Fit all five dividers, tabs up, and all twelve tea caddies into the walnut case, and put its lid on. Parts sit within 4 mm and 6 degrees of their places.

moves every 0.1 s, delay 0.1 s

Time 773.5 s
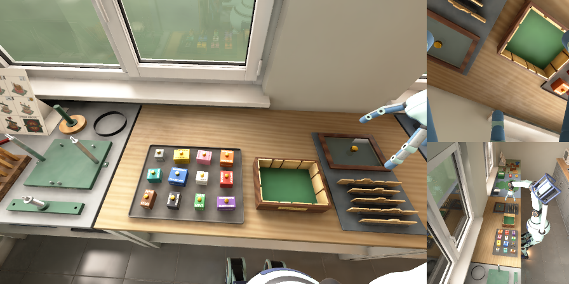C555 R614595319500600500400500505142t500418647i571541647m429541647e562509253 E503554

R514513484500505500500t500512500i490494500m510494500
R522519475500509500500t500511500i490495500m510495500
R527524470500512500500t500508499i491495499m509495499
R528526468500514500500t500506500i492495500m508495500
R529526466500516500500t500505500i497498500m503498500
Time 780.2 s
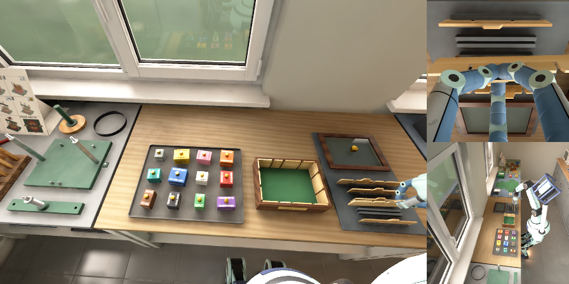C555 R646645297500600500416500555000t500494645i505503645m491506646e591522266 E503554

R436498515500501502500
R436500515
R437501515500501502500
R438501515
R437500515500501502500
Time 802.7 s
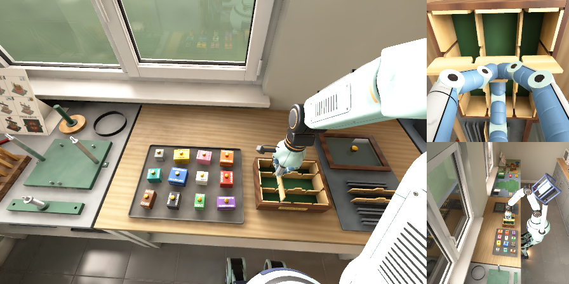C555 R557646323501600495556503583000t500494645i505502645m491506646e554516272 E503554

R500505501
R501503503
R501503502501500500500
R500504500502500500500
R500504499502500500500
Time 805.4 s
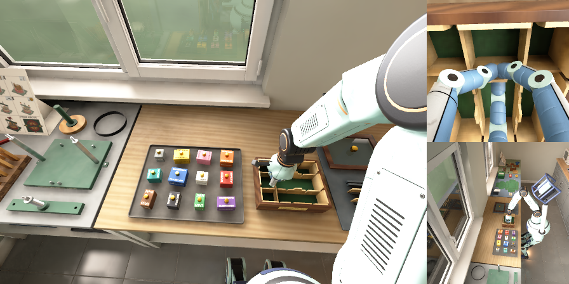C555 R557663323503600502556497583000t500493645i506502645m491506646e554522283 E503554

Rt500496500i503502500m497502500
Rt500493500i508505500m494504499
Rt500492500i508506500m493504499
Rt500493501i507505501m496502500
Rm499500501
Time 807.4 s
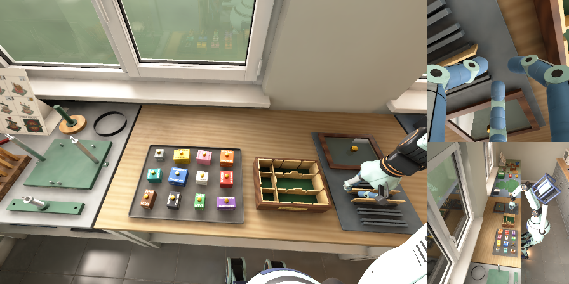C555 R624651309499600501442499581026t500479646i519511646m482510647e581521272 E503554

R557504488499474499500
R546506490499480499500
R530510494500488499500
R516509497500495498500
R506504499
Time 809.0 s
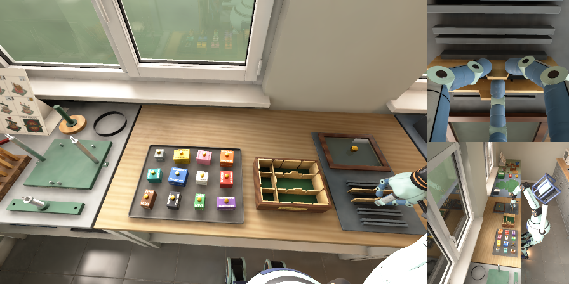C555 R649662304500600500416500554017t500483646i515509646m486508647e600533275 E503554

Rt500505500i496498500
Rt500505500i496498500m504498500
Rt500505500i496498500m500500499
Rt500506500i496497500m500500499
Rt500506499i495497500
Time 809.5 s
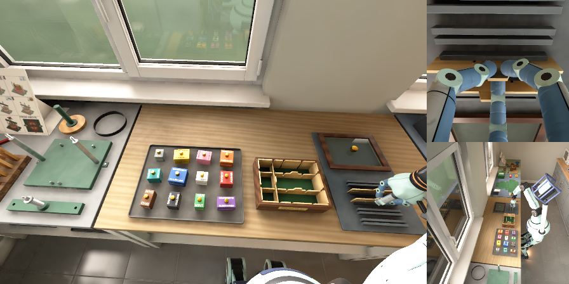C555 R649662304500600500416500554007t500490647i510506647m490506647e600533275 E503554

Ri495497500
Rt500502499i499499499m502498499
Rt500512494i487492491m515491492
Rt500521486i476486480m526484481
Rt500527480i469482471m533481472
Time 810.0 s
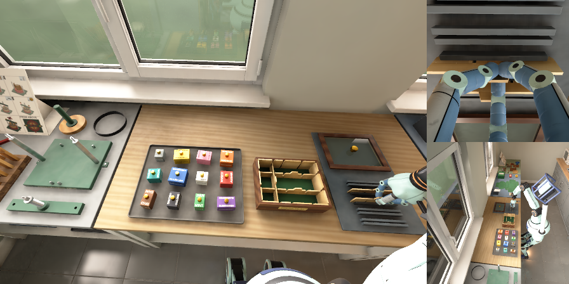C555 R649662304500600500416500554002t500494647i507504647m489507647e600533275 E503554

hold
Ri471482473m531481473
hold
R500498500
R500488500
R498476500500501500500
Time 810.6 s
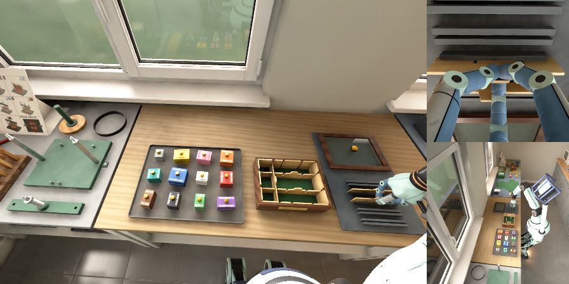C555 R649662304500600500416500554000t500496646i505504645m491507646e600533275 E503554

R488463502500504500500
R475457506500509500500
R458468510500520500500
R444485514499530500500
R436495516499537499500
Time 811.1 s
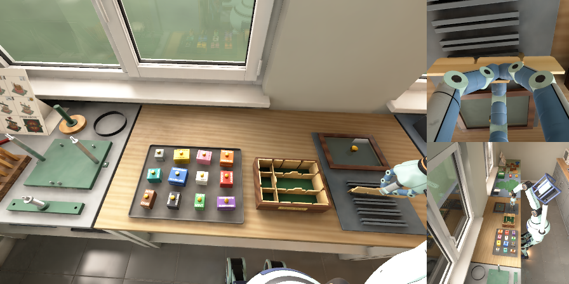C555 R638645306501600500426501567000t500496646i505504645m491507646e587522270 E503554

R436499515499539499500
R436500515499542500500
R436501516499543500500
R435501516499543500500
R435500516499542500500
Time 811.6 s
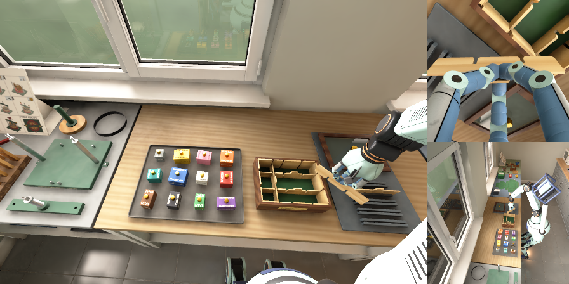C555 R603643315503600497492503600000t500496646i505504645m491507646e569516269 E503554

R437501515499538501500
R441502514500532501500
R455503511500523501500
R470505508500513501500
R486504505500506501500
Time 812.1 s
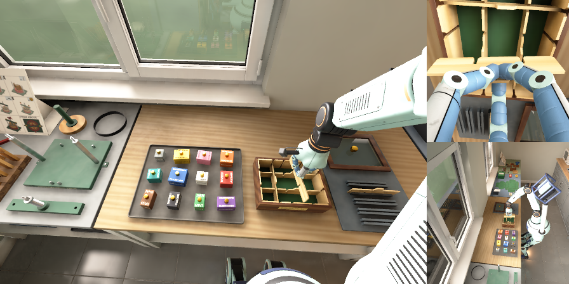C555 R572644322501600494553504585000t500496646i505504645m491507646e559515270 E503554

hold
R500500500500500501500
hold
hold
R499503499500499499500
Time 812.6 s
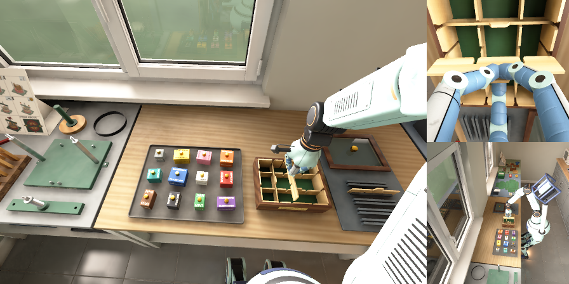C555 R568645323500600494557505582000t500496646i505504645m491507646e558516271 E503554

R498506498500499497500
R499507499
R500507500
R500505502
R500503503
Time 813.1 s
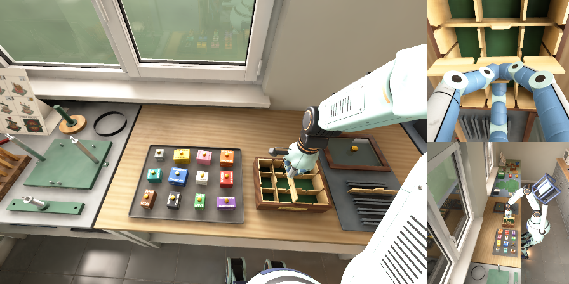C555 R568648322502600494556504583000t500496646i505504645m491507646e558516273 E503554

R500503501
R500504500502500500500
R500504500
R500504500502500500500
R500503500
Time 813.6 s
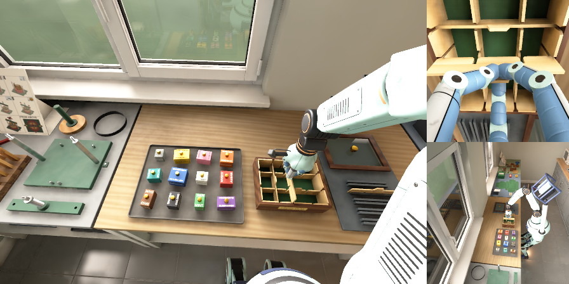C555 R568650323502600496556502583000t500495646i505503645m491506646e558517274 E503554

hold
hold
R500502500501499500500
R500503500502499500500
R500504500502500500500
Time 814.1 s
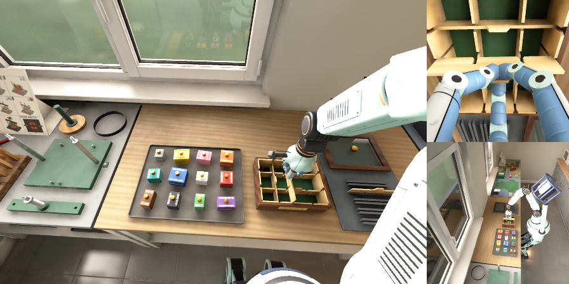C555 R567651322502600497556501583000t500495646i505504645m491506646e558517274 E503554

R500505500
R500508500
R500511500
R500513500
R500515500
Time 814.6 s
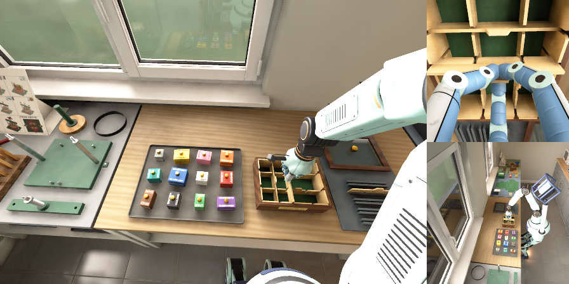C555 R567654322502600499556499583000t500495646i505504645m491506646e558518276 E503554

R500516500
R500515500
R500511500
R500508500
R500504500501500499500
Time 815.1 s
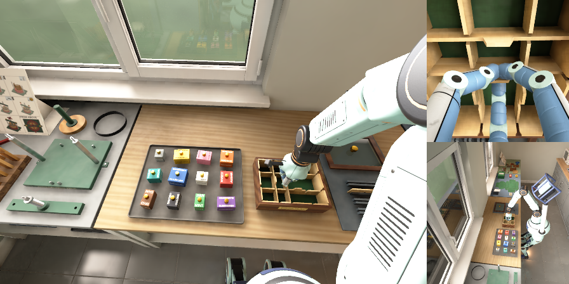C555 R567662322502600499556499583000t500496646i505504645m491507646e559523283 E503554

hold
R500501500500500500500
hold
hold
R500500500
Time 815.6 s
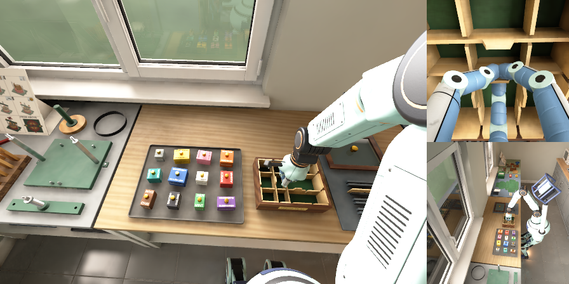C555 R567663322503600500556499583000t500495646i505504645m491507646e559523283 E503554

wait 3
Rt500522485i474485478m527483478
Rt500510495i488493493m512492493
Rt500499500i501501500m499500500
Rt500496500i503502500m498501500
Rt500494499i505503499m497502499
Rt500488499i508505500m492504499
Rt500488500i508505501m491504500
Rt500493501m496501501
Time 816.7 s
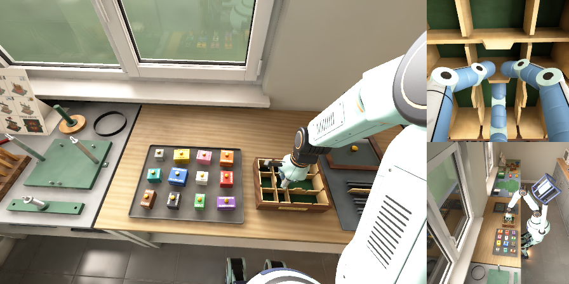C555 R567663322503600500556499583016t500485646i512508646m484510646e559523283 E503554

R500499500i503501501m501499501
R500490500t500501500i501500500
R501479500t500498500i503501500m499500500
R517475498500507500500m499501500
R538476497500516500500
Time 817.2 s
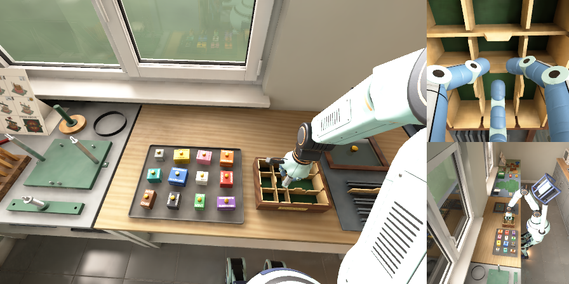C555 R569657322503600500557498582024t500480646i517510646m482510647e559520279 E503554

R554484496500525501500
R560494494500531501500
R563499494500535500500
R563501494500537500500
R564501494500539500500
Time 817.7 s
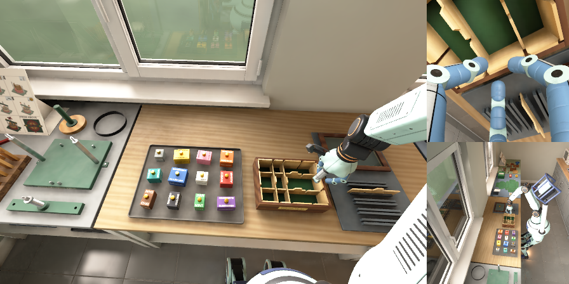C555 R599651319500600499591500540027t500479647i519511646m482511647e569519275 E503554

R564501493500540499500
R564501494500538499500
R565501494500537499500
R563502494500534499500
R558504494500529499500
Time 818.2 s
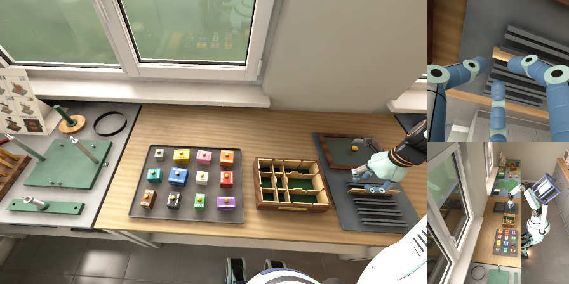C555 R634651316499600499595501470027t500479647i519511646m482511647e587526276 E503554

R545507495500520499500
R528510497501511499500
R513508499
R504504500500501499500
hold
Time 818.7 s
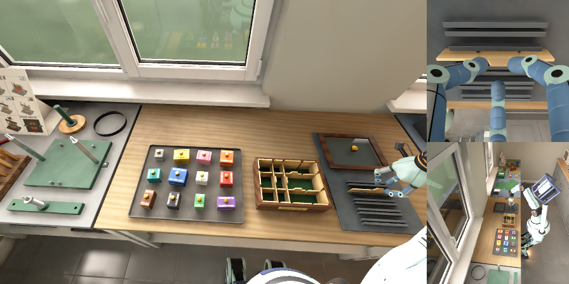C555 R652655314499600500584501446027t500479647i519511647m482511647e599534277 E503554

hold
R500504501
R500509501
R500512501
R500514500t500505500i496498500m505497500
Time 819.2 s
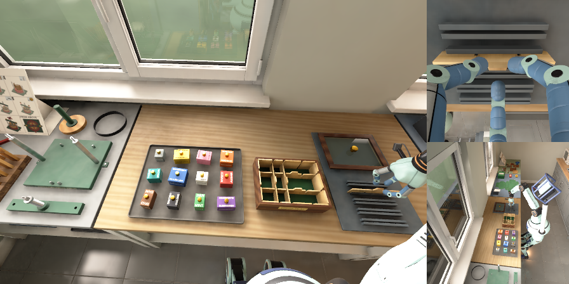C555 R652657315500600500584500446027t500479647i519511647m482511647e600535278 E503554

R500512500
R500509500t500505500i496498500m505497500
R500505500t500505500i496497500m505497500
Rt500505500i496497500m505497500
Rt500505500i496497500m505497499
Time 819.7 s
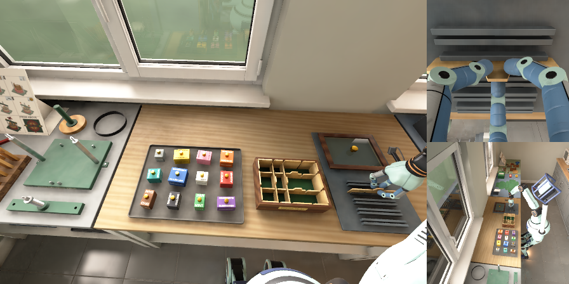C555 R652663315500600500584500446013t500486647i514508647m488507647e602538280 E503554

Rt500505500i495498500m505496499
Rt500505500i495498500m501499499
Rt500506499i495497499
Rt500501499i495497499
Rt500510494i488494492m515491491
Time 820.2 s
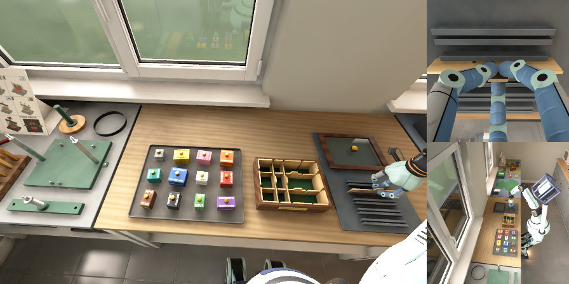C555 R652663315500600500584500446004t500492647i508504647m489507648e602538280 E503554

R500498500t500519488i478488483m528484480
R500488500t500526482i471484473m535480470
R498476500m533480471
R488464501500496500500
R476458503500489501500
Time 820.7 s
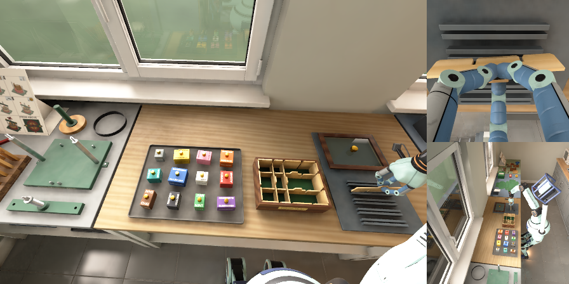C555 R651655315500600500584500446000t500494645i506502645m492506646e600535278 E503554

R458468505499476501500
R443483506499463502500
R437494508499455502500
R436499508499451502500
R437501507499450502500
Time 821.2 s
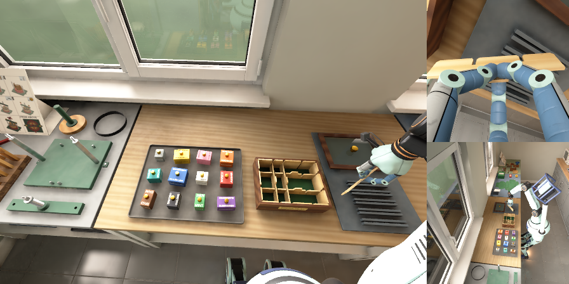C555 R625643318499600499600501504000t500494645i506502645m492506646e582522273 E503554

R435501507498450502500
R438500507498455502500
R441501507498461502500
R456504505499473501500
R471505504499485501500
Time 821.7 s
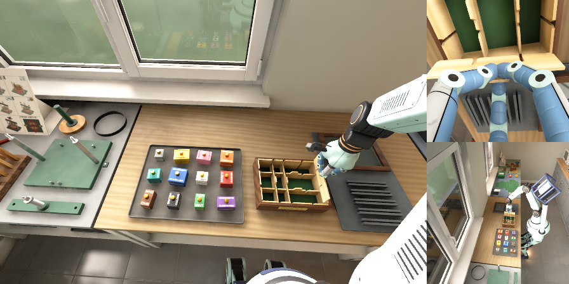C555 R591644321500600495564504577000t500494645i506502645m492506646e567517272 E503554

R486504502499494501500
hold
R500500500500500501500
hold
R500500500
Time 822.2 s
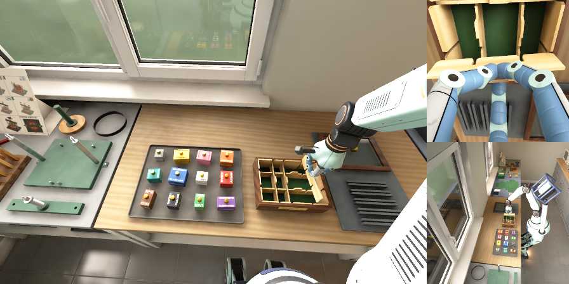C555 R586645322500600494557505582000t500494645i506502645m492506646e564517273 E503554

hold
R500503499501502499500
R500506499502504497500
R500507499
R500506500
R500505502
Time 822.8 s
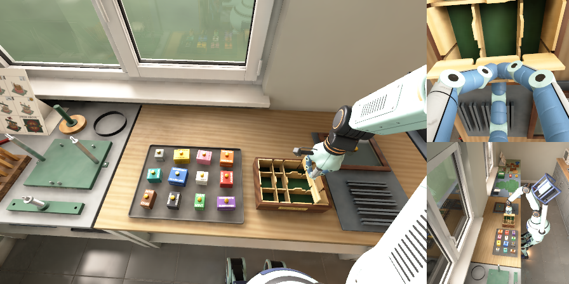C555 R586647321502600496560502580000t500494645i506502645m492506646e564517273 E503554

R500503503
R500503502501500500500
R500504500
R500504499502500500500
R500504500
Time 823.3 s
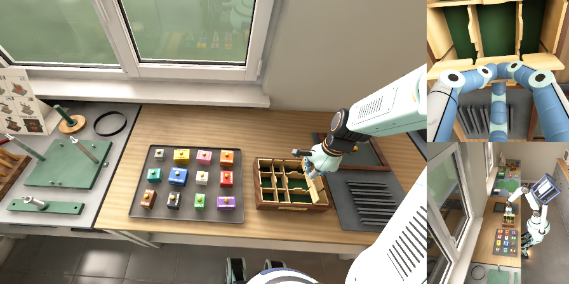C555 R586649322502600496560502580000t500494645i506502645m492506646e565518275 E503554

R500503500501500500500
hold
hold
hold
R500502500501501500500
R500503500502501499500
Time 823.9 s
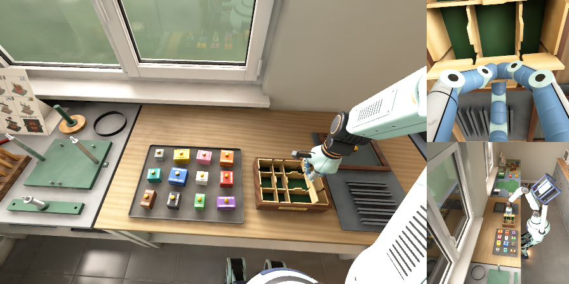C555 R586651322502600498560500580000t500494645i506502645m492506646e565518275 E503554

R500504499503500499500
R500506500
R500508500501500500500
R500510500
R500513500
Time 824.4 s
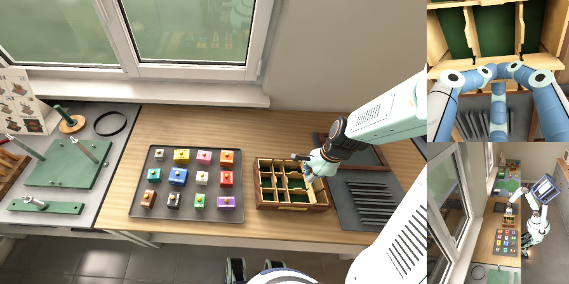C555 R586653322503600502561497580000t500494645i506502645m492506646e565519275 E503554

R500515501
R500516501
R500514500
R500511500
R500508501
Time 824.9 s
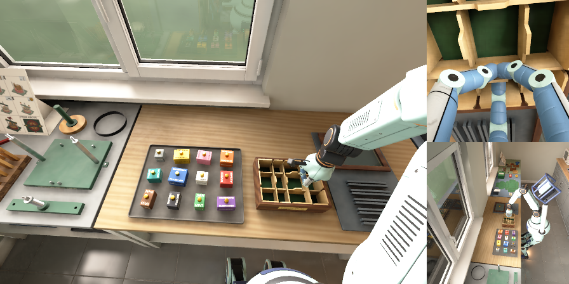C555 R586661321503600502561497579000t500494645i506502645m492506646e567523281 E503554

hold
R500501500
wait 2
Rt500513492i484492489m518489488
Rt500501500i499500500m501500500
Rt500498500i502501500m498501500
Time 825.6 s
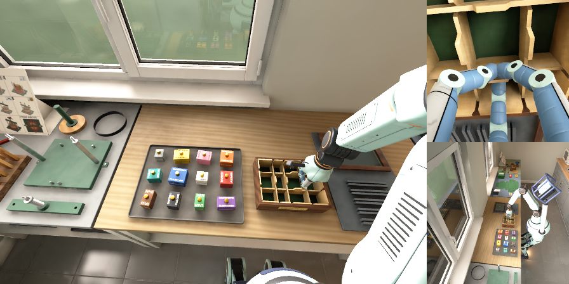C555 R586663321503600502561497579000t500493645i506502645m492506646e568524283 E503554

Rt500496500i503502500m497502500
Rt500492500i507504500m494503499
Rt500492500i507505501m493503499
Ri506505501m496501500
Rt500497500
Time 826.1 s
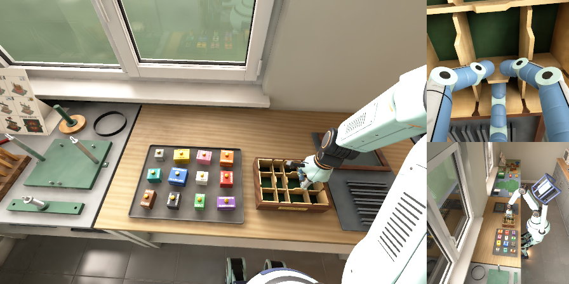C555 R586663321503600502561497580014t500485646i512505645m486509646e568524283 E503554

R500495501i504503501
R500484501
R491476498500498500500t500495500i506504501m496502500
R474473493500494501500i504503500
R459479489499489501500i503502500
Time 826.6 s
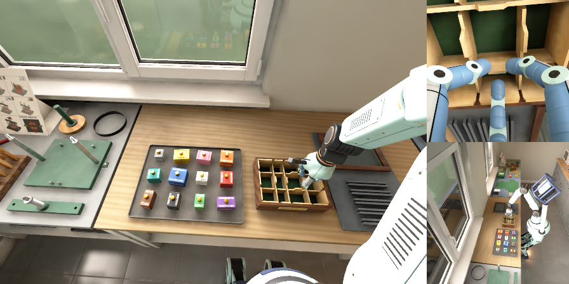C555 R584657321503600502560497580023t500481646i517510646m483510647e565520278 E503554

R449490487499485500500
R443498486499482501500
R442500485499481501500
R442500485499480501500
R441500485499479501500
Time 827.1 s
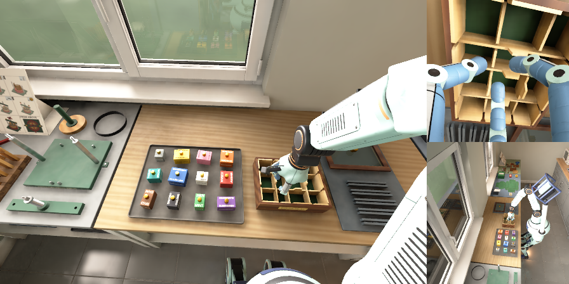C555 R557651314502600502535498594030t500477646i520512646m480512647e554514268 E503554

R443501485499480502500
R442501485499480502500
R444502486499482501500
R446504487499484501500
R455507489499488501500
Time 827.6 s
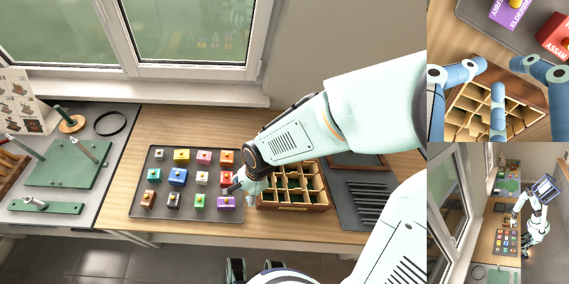C555 R525651306501600501498499600030t500477646i520512646m480512647e543513266 E503554

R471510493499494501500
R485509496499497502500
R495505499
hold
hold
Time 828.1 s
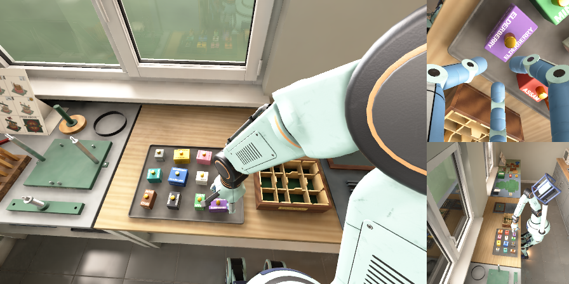C555 R511655302500600500485500599030t500477646i520512646m480512647e537516269 E503554

hold
R492500499500498500500
R484501497501497500500
R481501497501496500500
R483501498500496500500
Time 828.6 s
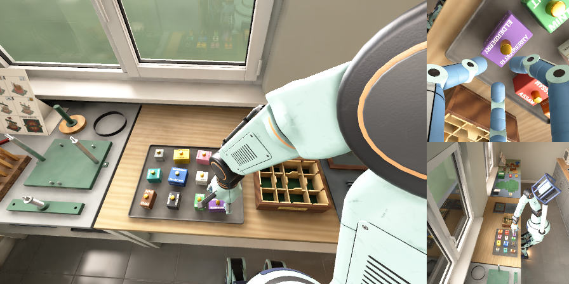C555 R508655302500600500483500599030t500477646i520512646m480512647e535516270 E503554

R490500499
hold
hold
hold
R500506499
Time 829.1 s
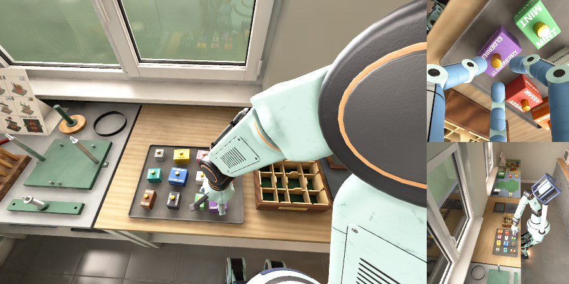C555 R503655301500600500480500598030t500477646i520512646m480512647e533517270 E503554

R500512499500501500500t500504500i496498500m504498500
R500514500
R500512500t500504500i496498500m504498500
R500507499t500504500i496497500m504497500
Rt500504500i496497500m504497500
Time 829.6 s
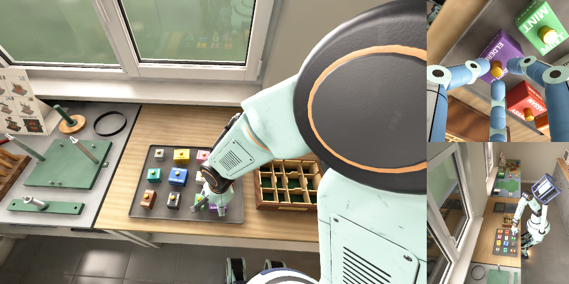C555 R503661301500600500480500598022t500481646i517510646m483510647e530520274 E503554

Rt500504500i496497500m504497500
Rt500504501i496498500m505498500
Rt500504501i496498500m505497500
Rt500499500i498499500m500500499
Rt500510494i487493492m513492491
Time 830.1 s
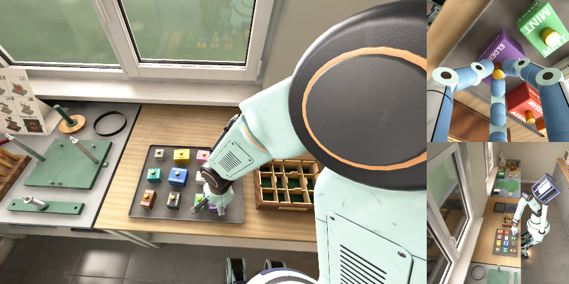C555 R503661301500600500480500598012t500486647i512507647m488507648e530520274 E503554

Rt500520488i476486482m525485482
Rt500523486i473484478m529484478
Rt500518489i478487484m523487484
hold
hold
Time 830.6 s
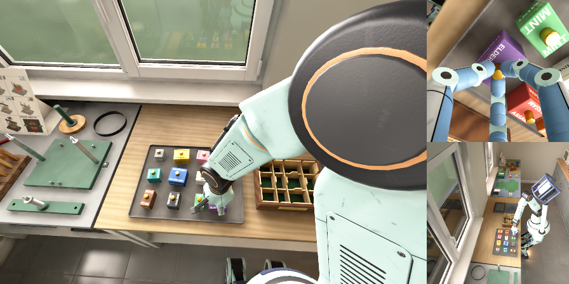C555 R503661301500600500480500598008t500488646i510506646m489506646e530520274 E503554

R501488501t500518490
R503475502
R513464506
R526459512500501500500t500519489i477486483m524486483
R541468519t500522487i474485480m527484480
